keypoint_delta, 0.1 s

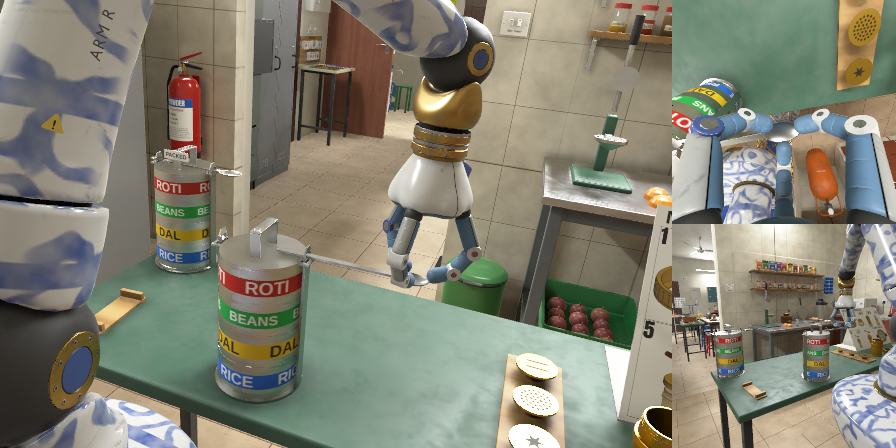R 116 278 553, -3 100 -2, 46 0 -89, 27, tips 0 -22 133, 18 10 132, -19 11 133. Base. Camera 474, 3 37 93, 100 -9 0

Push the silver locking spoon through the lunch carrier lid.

R468501510500499496496499504t500502499i499499499m501499499 B500500500
